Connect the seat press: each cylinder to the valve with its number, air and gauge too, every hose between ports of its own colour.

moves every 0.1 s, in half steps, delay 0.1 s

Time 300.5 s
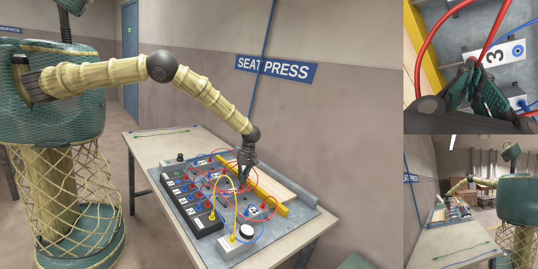C522 R561638454499599490400499497003e462516439

R498532500
R496540497
R496544497
R496548497
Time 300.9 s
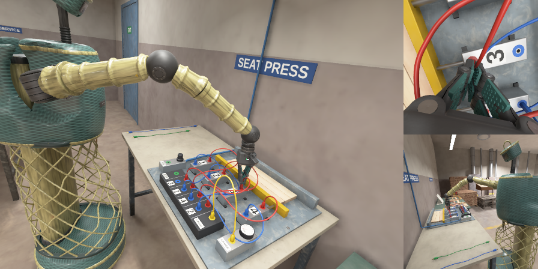C522 R561639454500599488400500497003e463517440

R497550495
hold
hold
R496550497
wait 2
R496548497
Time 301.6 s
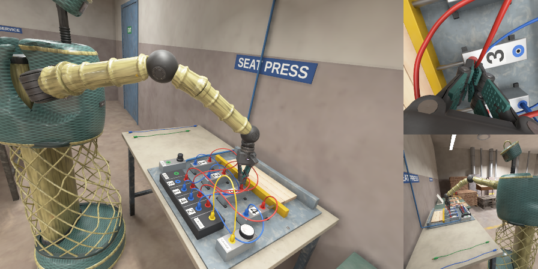C522 R562639454500599488400500497003e463517441

R496536497
R498520498
R498502498
R498488498
R500484500
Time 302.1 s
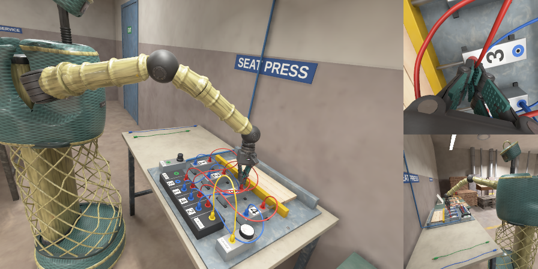C522 R562638454499599489400499497003e462516440

R500488500
hold
hold
R498498502500500500500
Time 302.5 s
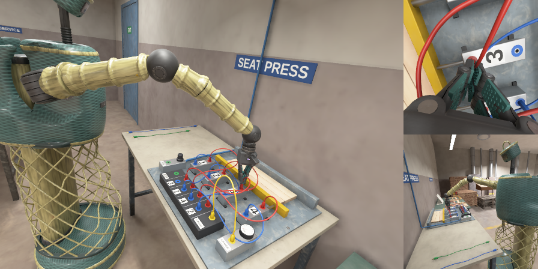C522 R562638454499600491400498497003e462515439

hold
hold
hold
hold
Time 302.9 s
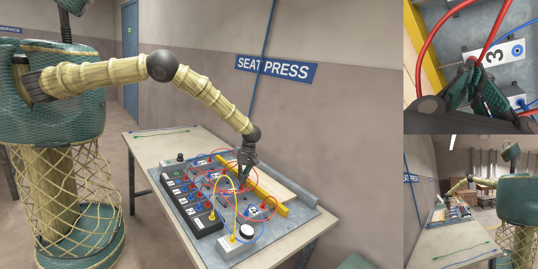C522 R561638454499600491400498497003e462516439

R498498502
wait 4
R500498500500500500521
hold
hold
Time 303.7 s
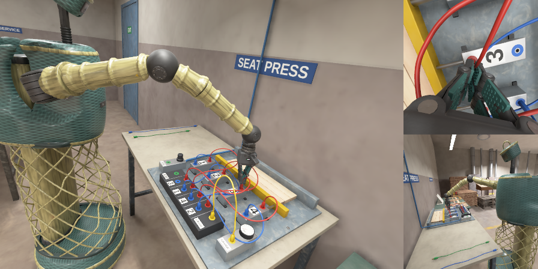C522 R561638454499600491400498497005e462516439

hold
R498484500
R500450500498500500500
R500418500498500498518
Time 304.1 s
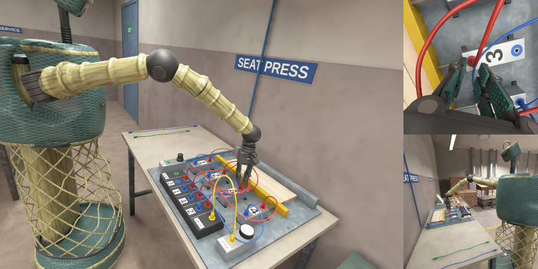C522 R561637454499600491400498497024e462515439

R497398504e481442493
R497394504e475442490
R497394504502496502500e475444492
R493394509504492503500e471444488
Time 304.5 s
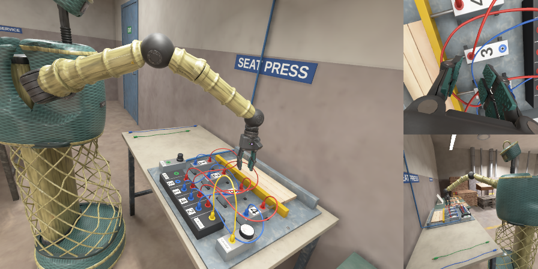C522 R561616454500600490400500497042e457502438

R485394518508488501500e468444481
R476398529510482501500e465444479
R464410539510480501500e465444479
R454424552512478504500e462446480
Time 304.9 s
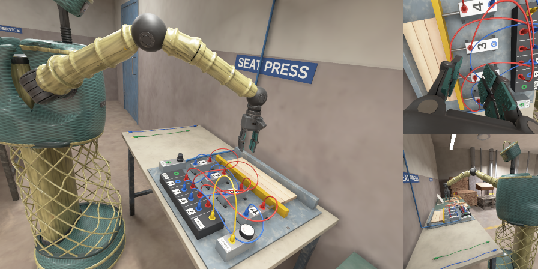C522 R558593458500600495401499487042e450489434

R444440565512476504500e464452481
R435458573512476504500e466460483
R430476577513476506500e472470484
R427492580513474506500e480480483
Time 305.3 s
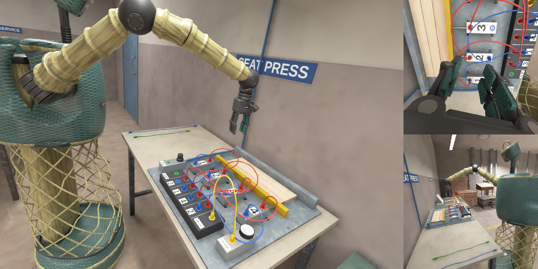C522 R546579471498600503405499470042e442478430

R427506582513472506500
R425514582513472508500
R425516582513474510500
R426518580513472510500e503510490
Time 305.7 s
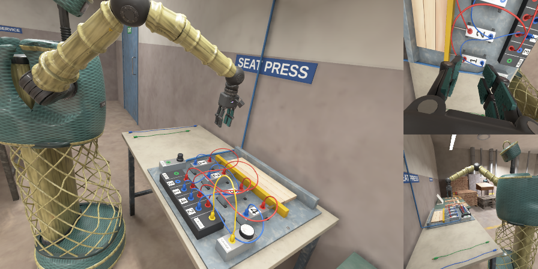C522 R530579489492599512413499451042e438473428

R426520580515472510500e510516489
R426520580515472510500e512516498
R425520582512470512500e516518504
R425520582510470512500e521522511
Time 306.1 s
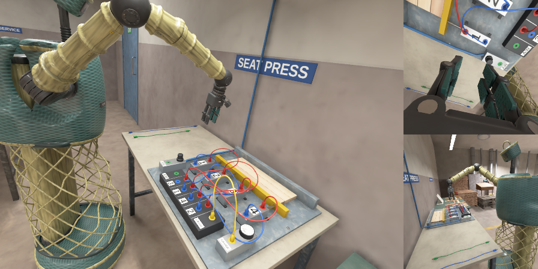C522 R513582506482597518425499433042e439475427

R425520582510470512500e522524515
R424520580512470514500
R426518578510472516500
R426520580508472515500
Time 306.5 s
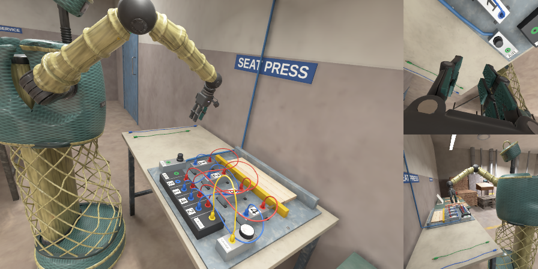C522 R496586524469593520443499418042e443479431

R425520582508470513500e529530539
R424518580508472513500e530534541
R424518578506472515500e529532549
R424518578506472515500e528534557
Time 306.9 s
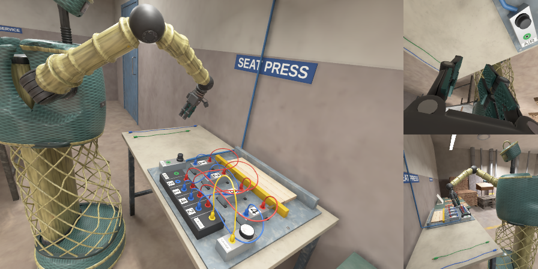C522 R479590541456588517462499407042e449485440

R426518578504474515500e525534560
R426516578504474515500
R426516576504474515500
R426518576502476512500
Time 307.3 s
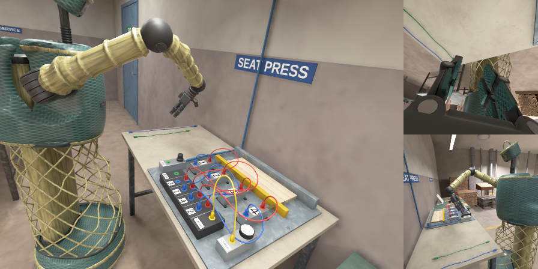C522 R463594558444582509483499401042e454492454

R426520578502476512500e517538577
R424520578500476512500e514544581
R428522576500478512500
R429524572500480512500
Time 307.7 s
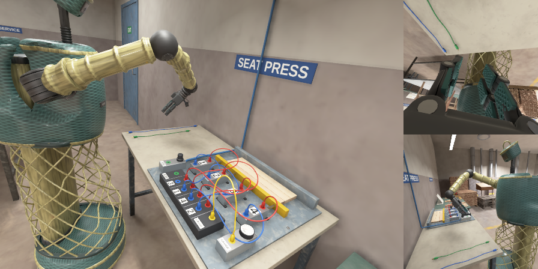C522 R446598575435576497503499400042e457500473

R429530570501482510500
R438534564499486508500e499542575
R455536548499492504500e500538557
R474528528502496502500
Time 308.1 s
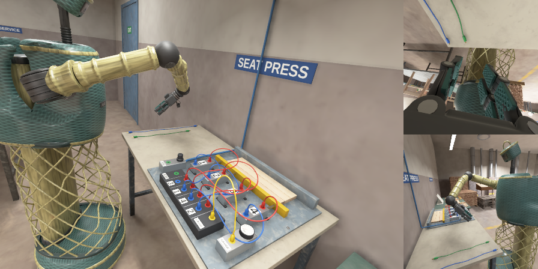C522 R431604591431571487517499401042e457509492

R488514510
R498502500
hold
hold
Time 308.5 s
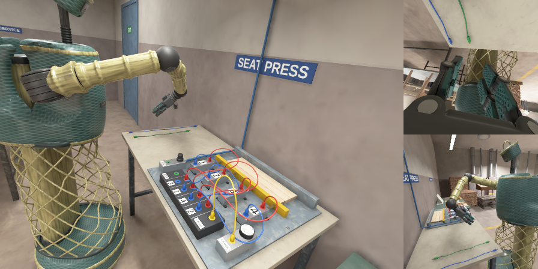C522 R427608594430570486519499402042e457512496

B500500504
B500500516
B500500533
R497500504 B500500549
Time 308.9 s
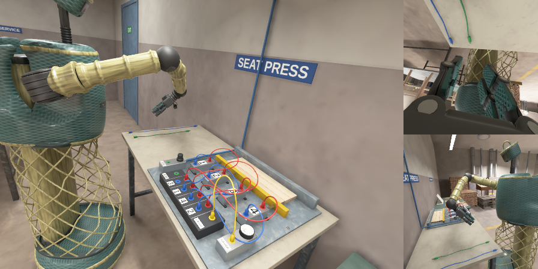C522 R425608596430570485520500402042e458512499

B500500558
R497500504 B500500560
B500500555
R500500498 B500500544
